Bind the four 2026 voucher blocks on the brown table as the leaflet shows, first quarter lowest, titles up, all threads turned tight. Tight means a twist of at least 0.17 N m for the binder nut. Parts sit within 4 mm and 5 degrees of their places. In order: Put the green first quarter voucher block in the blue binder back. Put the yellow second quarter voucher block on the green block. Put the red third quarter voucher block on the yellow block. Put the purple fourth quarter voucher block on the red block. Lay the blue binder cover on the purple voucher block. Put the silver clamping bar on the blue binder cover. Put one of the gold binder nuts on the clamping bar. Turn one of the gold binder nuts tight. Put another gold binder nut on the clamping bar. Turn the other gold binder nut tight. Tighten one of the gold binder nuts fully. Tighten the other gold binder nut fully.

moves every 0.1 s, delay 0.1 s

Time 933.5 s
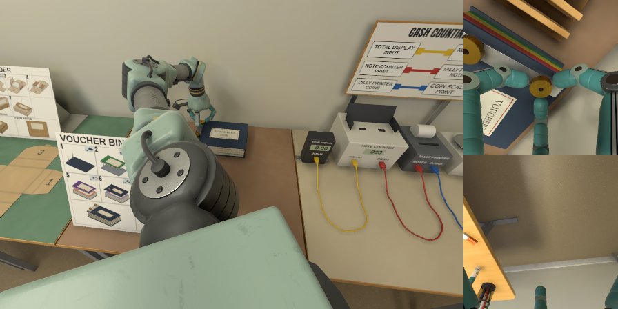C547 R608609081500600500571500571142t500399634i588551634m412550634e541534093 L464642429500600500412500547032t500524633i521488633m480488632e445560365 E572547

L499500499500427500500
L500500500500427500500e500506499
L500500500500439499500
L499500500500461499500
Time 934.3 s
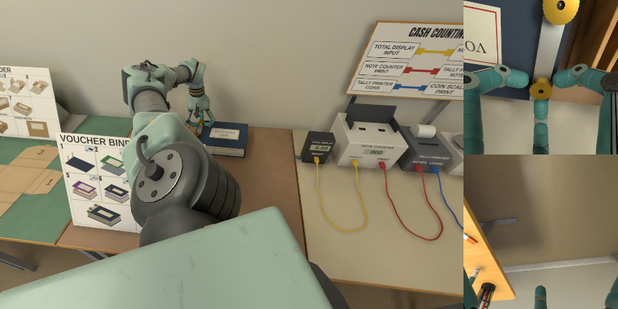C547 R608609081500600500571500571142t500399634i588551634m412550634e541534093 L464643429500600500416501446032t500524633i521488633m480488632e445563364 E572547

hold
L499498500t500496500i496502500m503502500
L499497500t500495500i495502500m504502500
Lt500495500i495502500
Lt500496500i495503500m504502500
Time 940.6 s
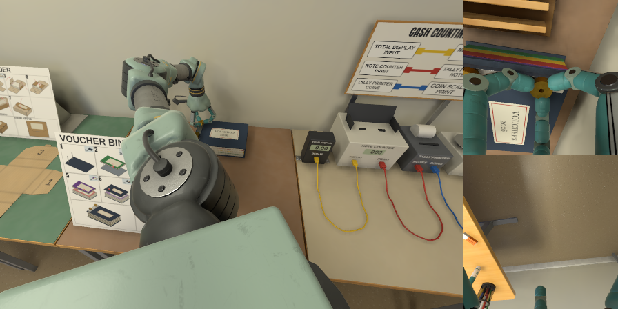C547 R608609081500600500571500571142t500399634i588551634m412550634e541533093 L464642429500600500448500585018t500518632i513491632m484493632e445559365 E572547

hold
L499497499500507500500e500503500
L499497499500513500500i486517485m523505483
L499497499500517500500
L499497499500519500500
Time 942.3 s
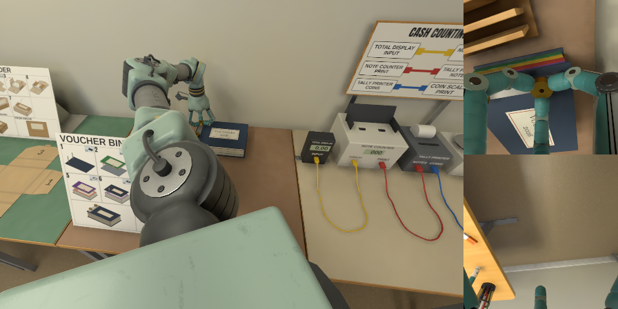C547 R608609081500600500571500571142t500399634i588551634m412550634e541534093 L464643429500600499485501599019t500518632i514492632m484492632e446560365 E572547

L500497499501506500500
hold
hold
Lt499486490i486518484m524504482
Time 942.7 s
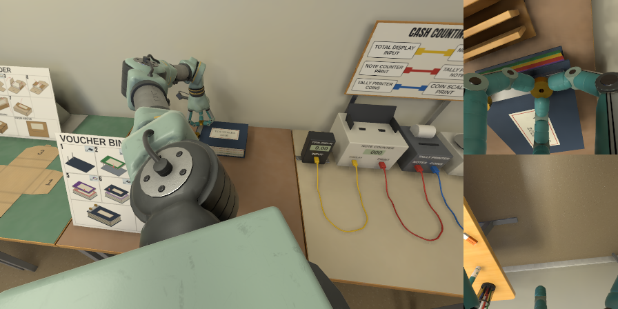C547 R608609081500600500571500571142t500399634i588551634m412550634e541534093 L464643429500600500490500600019t500518632i514491632m484492632e445560365 E572547

hold
hold
Lt499485490i485518484m521509483
hold
L500496499
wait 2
Lt499485490m521510483
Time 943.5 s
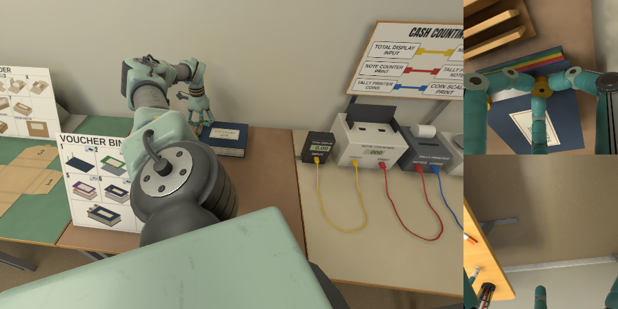C547 R608609081500600500571500571142t500399634i588551634m412550634e541534093 L464643428500600500491500600019t500518632i514492632m486489631e445560365 E572547

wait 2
L500497499500506500500
L500497499500510500500t499485490m520511483
L500497499500514501500
L500497499500514501500
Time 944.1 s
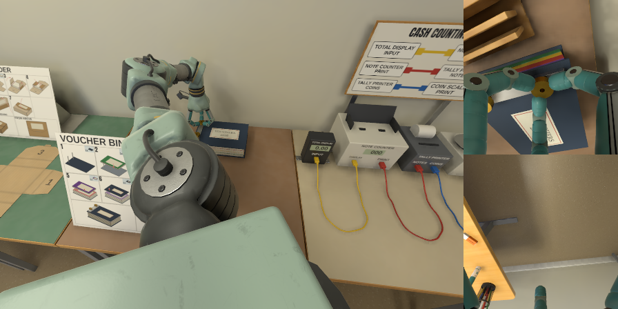C547 R608609081500600500571500571142t500399634i588551634m412550634e541534093 L464643429501600500496500600019t500519632i514492632m486490632e445559365 E572547

L499496499500511501500
L499497500500506500500i486518484m518509484
hold
hold
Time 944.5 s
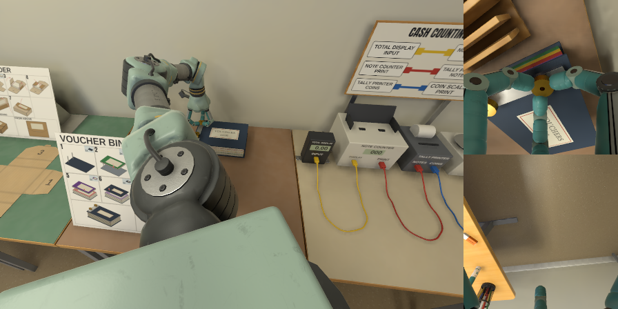C547 R608609081500600500571500571142t500399634i588551634m412550634e541534093 L464643429500600500507500600018t500519633i514491632m487492631e446559365 E572547

Lm517509485
hold
L499497499500503500500
L499497499500506500500e498503498
L499497499500510500500
L499497499500512500500i487518485m517508486
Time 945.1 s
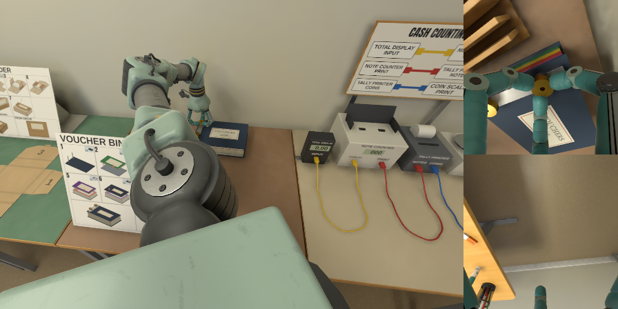C547 R608609081500600500571500571142t500399634i588551634m412550634e541534093 L464643429500600500509500600018t500519633i514492632m487492631e446559365 E572547

L499497499500511500500
Li483512485m517509485
hold
hold
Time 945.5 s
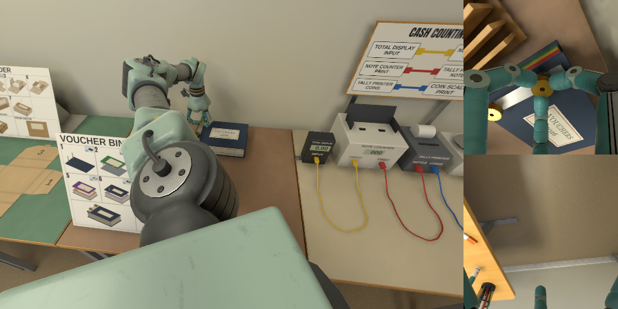C547 R608609081500600500571500571142t500399634i588551634m412550634e541534093 L464643429500600500520500598019t500519632i517496632m486493631e446560365 E572547

Li483511485
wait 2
L500497499500504500500
L500497499500508500500
L500497499500512500500t500484489i482510486
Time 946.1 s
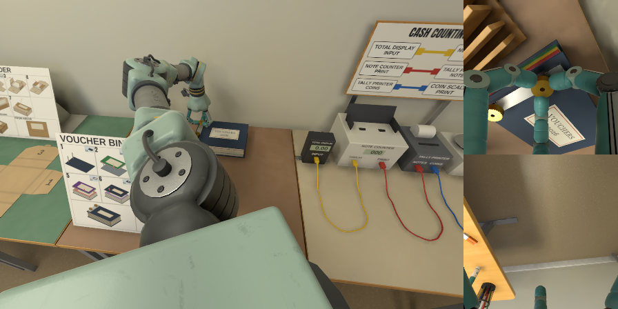C547 R608609081500600500571500571142t500399634i588551634m412550634e541534093 L464643429500600500522500597019t500519632i516496632m486493631e446560365 E572547

L500497499501512500500
L500497499501509500500
hold
L500497499500503500500
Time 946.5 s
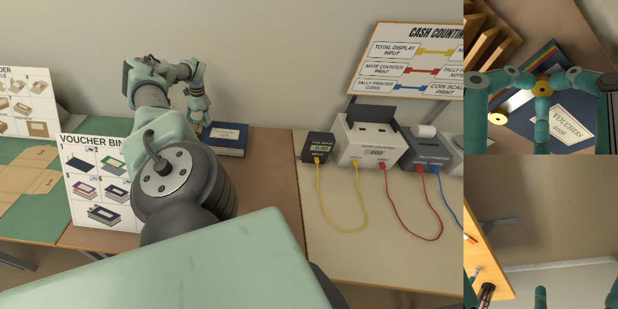C547 R608609081500600500571500571142t500399634i588551634m412550634e541534093 L464643429500600500533500594019t500519632i515494633m484494631e446559365 E572547

hold
hold
hold
L500497498501505500500
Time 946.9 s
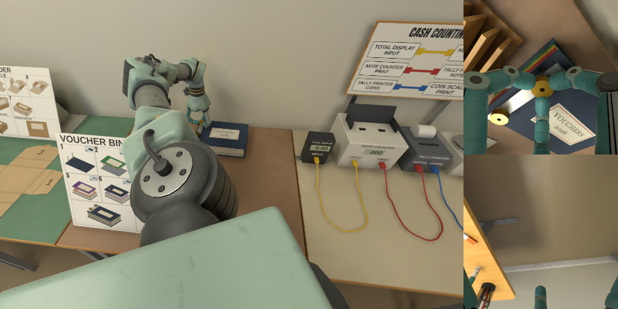C547 R608609081500600500571500571142t500399634i588551634m412550634e541534093 L464643429500600499534501594019t500519632i515494633m484494631e446559365 E572547

L500497499501509500500
L500497499501512500500
L500497499500512500500
L500497498500509500500i483513484m520507485
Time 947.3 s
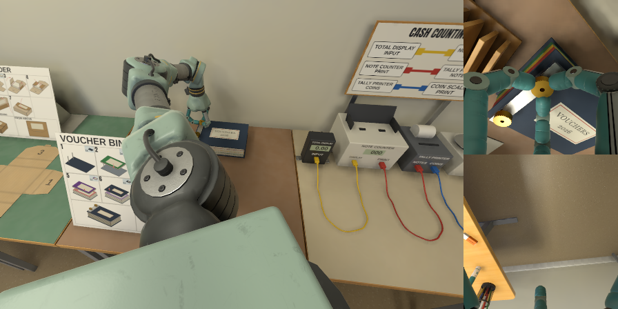C547 R608609081500600500571500571142t500399634i588551634m412550634e541534093 L464643429500600500542500591019t500519632i515493633m484494631e446559365 E572547

hold
hold
hold
Li484515484m519506486
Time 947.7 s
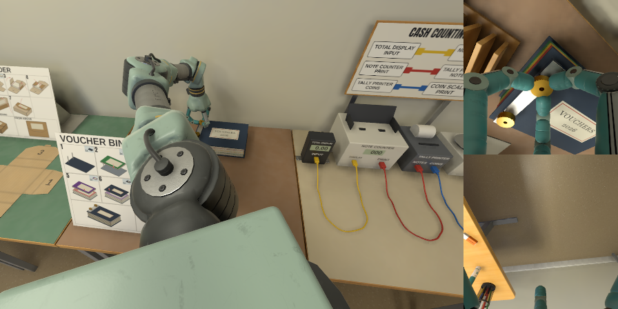C547 R608609081500600500571500571142t500399634i588551634m412550634e541534093 L464643428500600499547500588019t500519632i515492633m485495631e446559365 E572547

hold
L499497499501503500500
L499497499501506500500i484516484m519505486
L499497499500510500500
L499497499500512500500
L500497499500511500500
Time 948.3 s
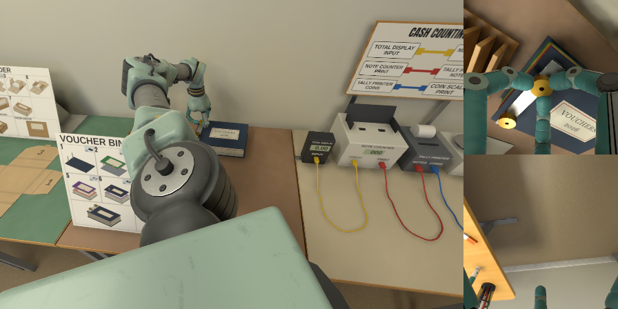C547 R608609081500600500571500571142t500399634i588551634m412550634e541534093 L464643429500600500551500586019t500519632i515492633m485496631e446559365 E572547

Lm520503486
Li481511485m520503487
hold
hold
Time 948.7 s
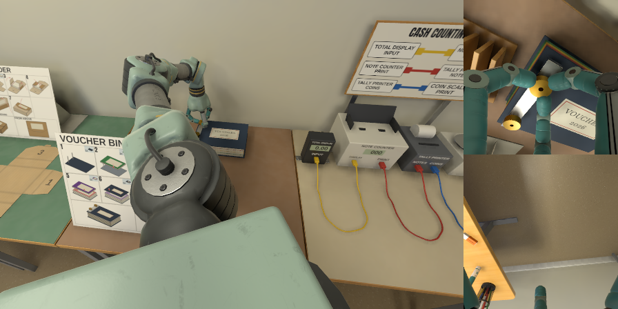C547 R608609081500600500571500571142t500399634i588551634m412550634e541534093 L464643429500600499559500581019t500518632i517495632m484495631e446559365 E572547

L499497499501504500500t500486489i481510485m520502487
L499497499501508500500m520502488
L499497499501512500500t500487490i482510486
L499497498500512500500m520502488
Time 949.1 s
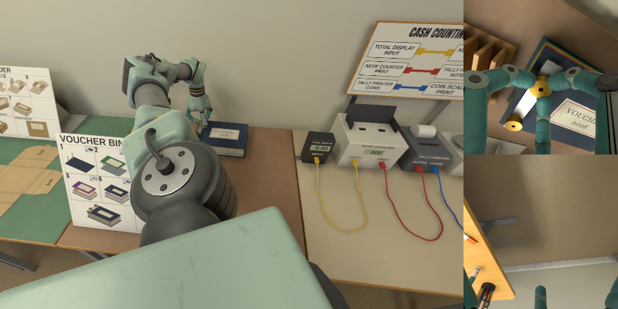C547 R608609081500600500571500571142t500399634i588551634m412550634e541534093 L464643429500600500562500578019t500518632i516494633m484495631e446559365 E572547

L500497498500509500500
hold
hold
hold
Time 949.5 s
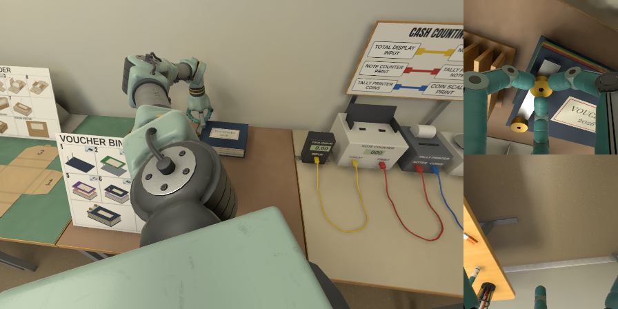C547 R608609081500600500571500571142t500399634i588551634m412550634e541534093 L464643429500600499569501572018t500518632i516493633m485492632e446558365 E572547

L500497499501505500500e498503499
L500497499501509500500
L500497498501512500500
L500497498500512500500
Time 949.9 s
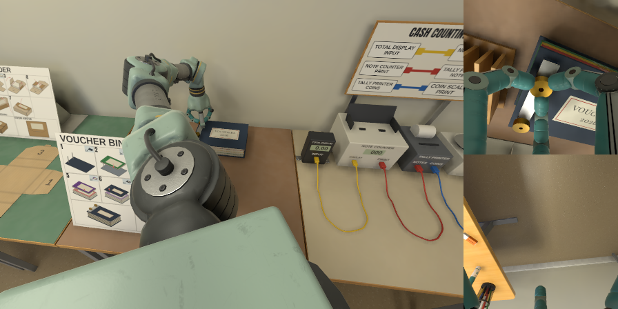C547 R608609081500600500571500571142t500399634i588551634m412550634e541534093 L464642429500600500573500568018t500518632i515493633m485492632e446559365 E572547

L500497498500509500500
hold
hold
hold
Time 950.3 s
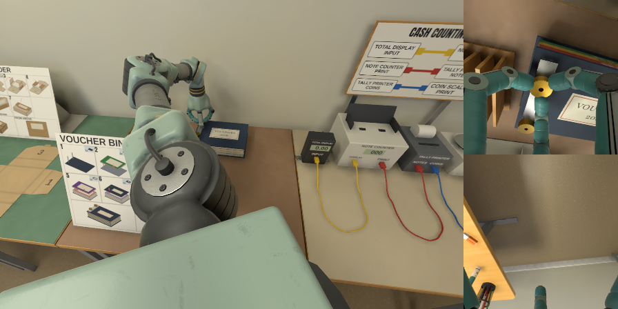C547 R608609081500600500571500571142t500399634i588551634m412550634e541534093 L464642429500600499578501562019t500518632i515492633m485493632e446559365 E572547

L500497499501505499500
L500497499501509499500
L500497498500512500500
L500497498500512500500
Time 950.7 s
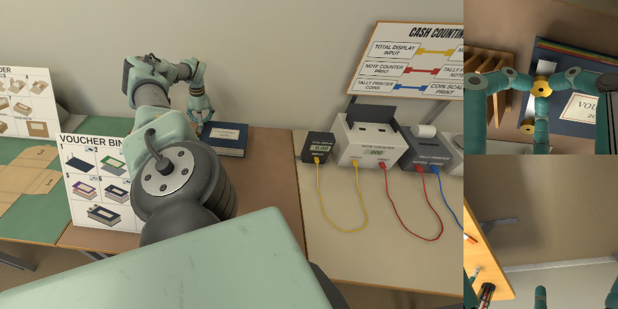C547 R608609081500600500571500571142t500399634i588551634m412550634e541534093 L464642429500600500582500558019t500518632i515491633m485493632e446559365 E572547

L500497499500509500500
hold
hold
hold
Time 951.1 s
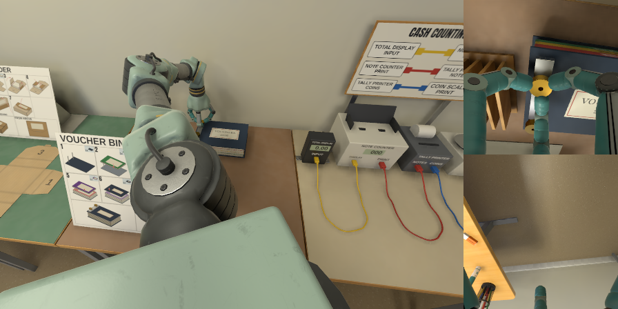C547 R608609081500600500571500571142t500399634i588551634m412550634e541534093 L464642429500600499587501550018t500518632i515490633m486493632e446559366 E572547

Li485516486m517504488
hold
L500497499501503500500
L500497499501506500500
L500497499500510500500
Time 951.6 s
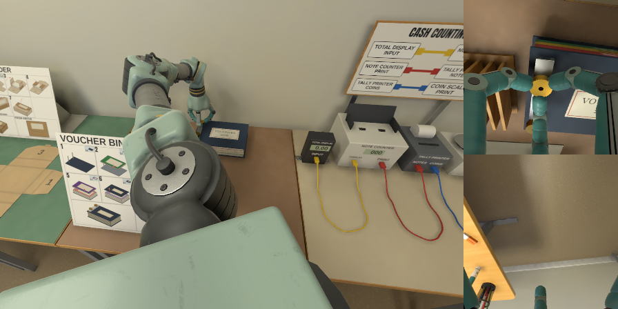C547 R608609081500600500571500571142t500399634i588551634m412550634e541534093 L464642429500600500587500549018t500518632i515490633m487491632e446559366 E572547

L500497499500512500500
L500497499500511500500
Li486518485m515506489
hold
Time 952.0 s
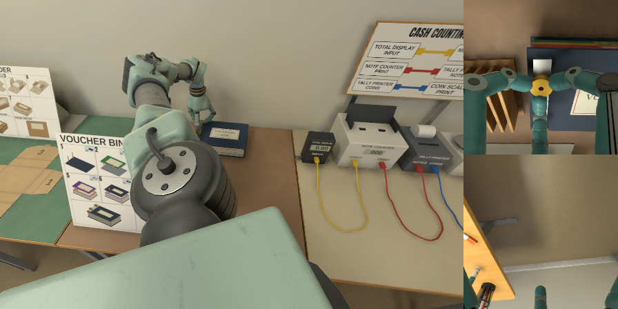C547 R608609081500600500571500571142t500399634i588551634m412550634e541534093 L464642429499600500592501539018t500518632i514490633m487491631e447558366 E572547

hold
L500497499
hold
Li482511486m515507489
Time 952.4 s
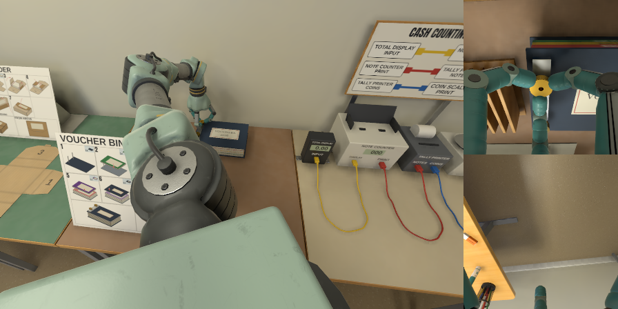C547 R608609081500600500571500571142t500399634i588551634m412550634e541534093 L464642429499600499593501537019t500518632i518496632m487491631e447558366 E572547

L500497499501504499500
L500497499501508499500
L500497499500512499500
L500497499500512500500i482510486m515508489
L500497499500509500500
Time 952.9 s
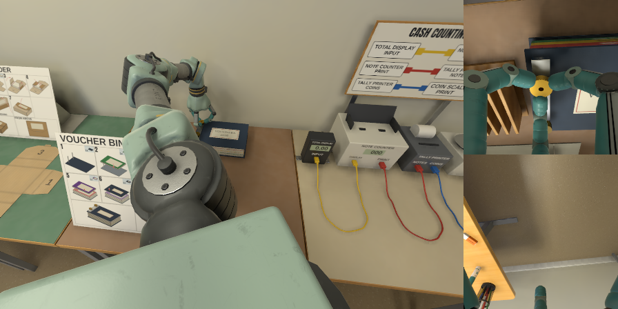C547 R608609081500600500571500571142t500399634i588551634m412550634e541534093 L464642429500600500595500532019t500518632i517495632m487492631e446558366 E572547

hold
hold
hold
L500497498501505500500
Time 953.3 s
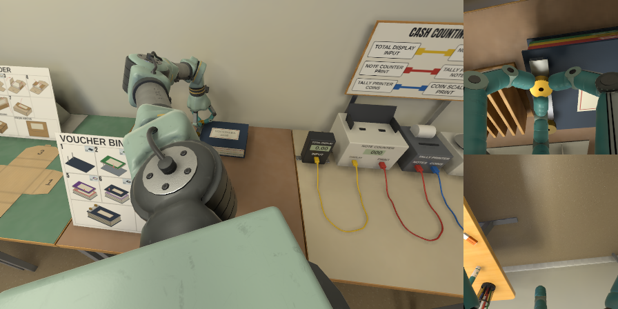C547 R608609081500600500571500571142t500399634i588551634m412550634e541534093 L464642429500600499597500525019t500518632i516493633m486492632e447558366 E572547

L500497498501509500500e496503498
L500497498501512500500t500486489i482511485m516507488
L500497498500512499500
L500497498500510499500
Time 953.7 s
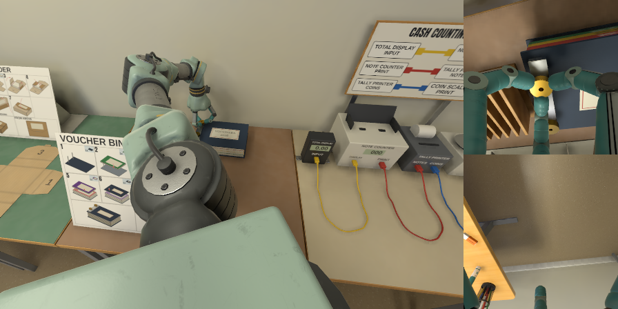C547 R608609081500600500571500571142t500399634i588551634m412550634e541534093 L464642429499600500598501518019t500518632i516493633m485493632e446558365 E572547

hold
Lt500485489i482514485m518507488
hold
hold
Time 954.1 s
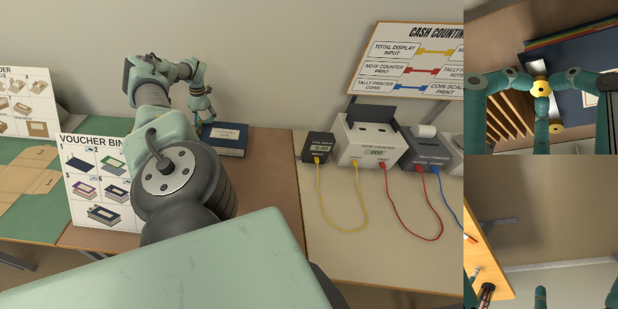C547 R608609081500600500571500571142t500399634i588551634m412550634e541534093 L464642429500600499599500510019t500518632i515491633m485493631e447559365 E572547

L499497498501504500500
L499497498501508500500
L499497498500511500500
L500497499500512500500
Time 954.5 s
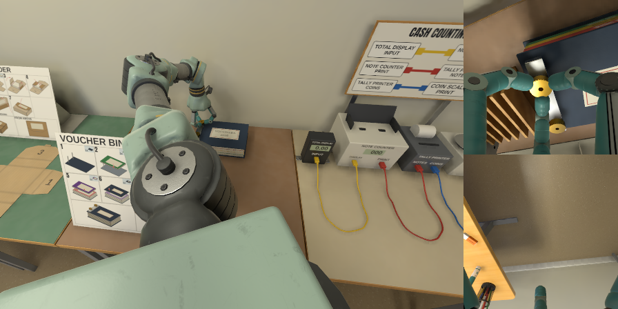C547 R608609081500600500571500571142t500399634i588551634m412550634e541534093 L464642429500600500600500506019t500518632i515491633m485494631e446558365 E572547

L500497499500509500500i483516484m518504488
hold
hold
Lt500486489i484517485m518503489
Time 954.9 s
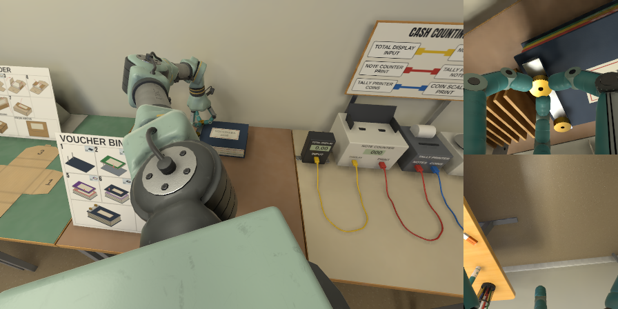C547 R608609081500600500571500571142t500399634i588551634m412550634e541534093 L464642429499600499600501497018t500518632i515490633m485495631e447558366 E572547

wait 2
L500497499500505499500i485517485m518502489
L500497499500509499500
L500497499500512499500
L500497499501512500500i485518485m518501490
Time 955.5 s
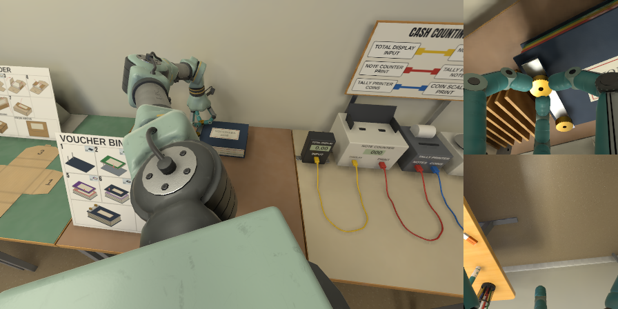C547 R608609081500600500571500571142t500399634i588551634m412550634e541534093 L464642429500600499600500492018t500518632i515490633m486494631e447558366 E572547

L500497498501509500500
Lm516505489
Li482511485m516506489
hold
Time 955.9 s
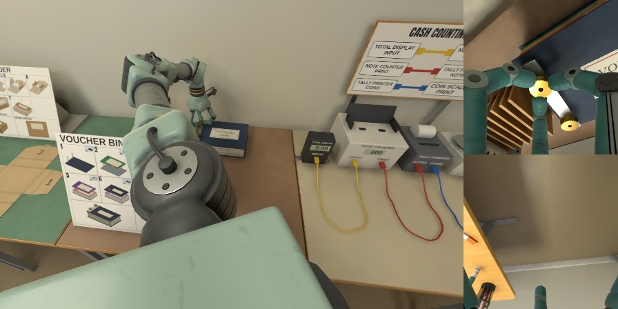C547 R608609081500600500571500571142t500399634i588551634m412550634e541534093 L464642429500600500599500483019t500518632i517495632m487491632e446558365 E572547

hold
L500497498500505500500
L500497498500508500500
L500497498500511500500i482510486m516507489
L500496498500512499500
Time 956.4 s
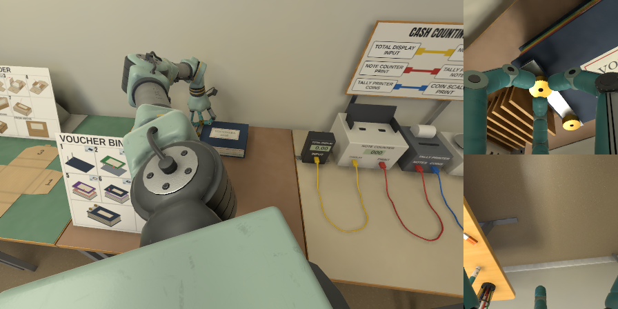C547 R608609081500600500571500571142t500399634i588551634m412550634e541534093 L464643429499600500598501478019t500518632i517494632m486491632e447558366 E572547

L500496498500509499500
hold
L499497498
hold
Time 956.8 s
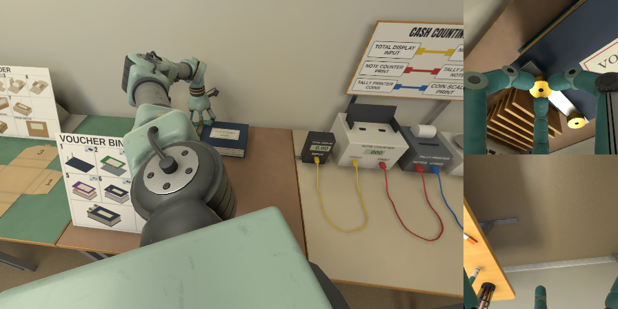C547 R608609081500600500571500571142t500399634i588551634m412550634e541534093 L464642429500600500595500470019t500518632i516493632m485492632e447558366 E572547

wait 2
L499497498500505500500
L499497498500509500500
L499497498500512500500
L499497498500512499500
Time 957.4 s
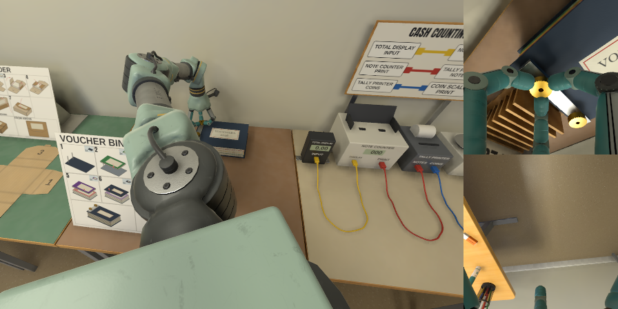C547 R608609081500600500571500571142t500399634i588551634m412550634e541534093 L464642429499600500594500466019t500518632i515492632m485492632e447558366 E572547

L499497498500509499500
hold
hold
Li483514485m518505488
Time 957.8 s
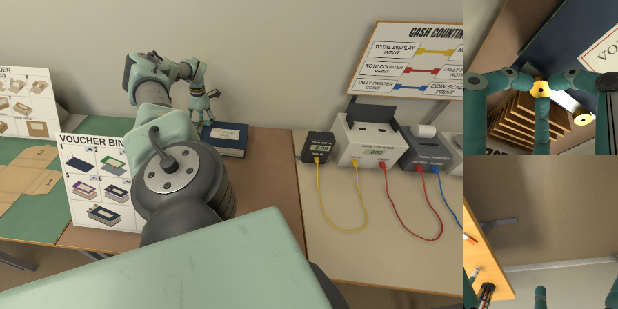C547 R608609081500600500571500571142t500399634i588551634m412550634e541534093 L464642429500600499590500457019t500518632i515491632m484493632e447557366 E572547

hold
hold
L499497498501505500500e496503498
L499497498501509500500
L499497498501512499500
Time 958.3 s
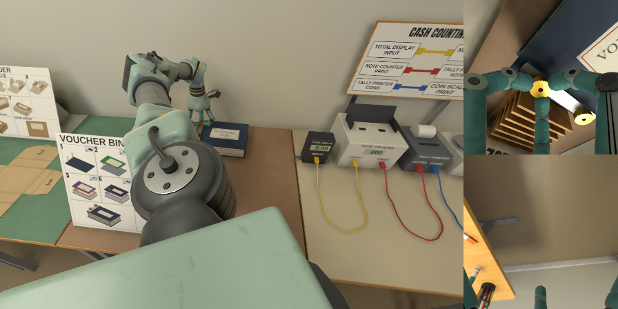C547 R608609081500600500571500571142t500399634i588551634m412550634e541534093 L464643429499600500589500455019t500518632i515491632m485493632e447558366 E572547

L500497499500512499500
L500497499500509499500i484516485m518503488
hold
Lm519501489
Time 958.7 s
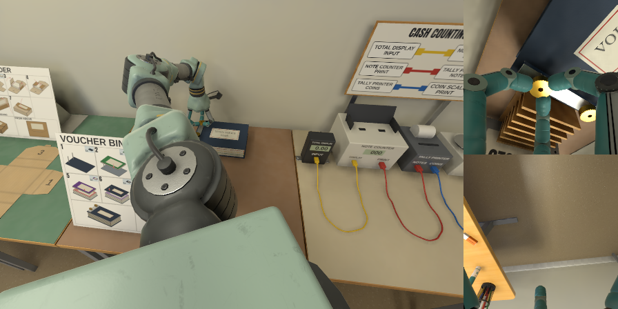C547 R608609081500600500571500571142t500399634i588551634m412550634e541534093 L464643429500600500583500445019t500518632i514490632m484494632e447558366 E572547

hold
hold
L500496498500504500500
L500496498500508500500
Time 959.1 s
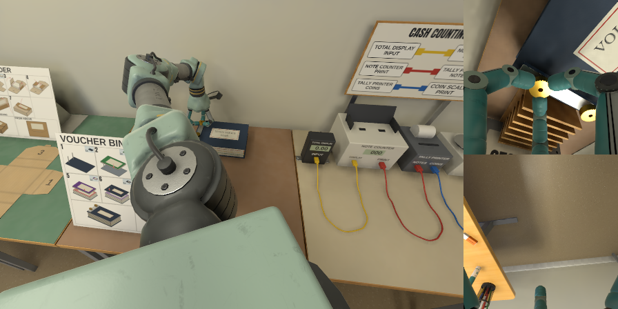C547 R608609081500600500571500571142t500399634i588551634m412550634e541534093 L464643429500600500583500444019t500517632i517494632m486491632e447558366 E572547

L499496499500512500500i481511485m516506488
L499496499500512500500
L499496498500509499500
hold
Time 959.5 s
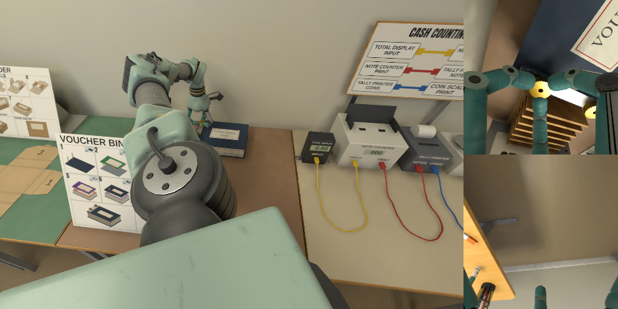C547 R608609081500600500571500571142t500399634i588551634m412550634e541534093 L464643429499600500576500435018t500517632i516493632m486491632e447558366 E572547

hold
Lt500487490m517507487
L499497499501501500500
hold
hold
